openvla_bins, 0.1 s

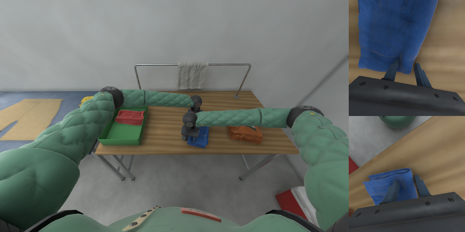R 113 167 818, 11 70 70, -95 -13 27, 42. L 165 50 929, 11 71 70, -95 -13 28, 42. Base. Head 0 46. Camera 730, 0 -69 -73

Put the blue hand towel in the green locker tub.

128 128 128 128 128 128 90 128 128 128 128 128 128 90 128 128 128 128 128
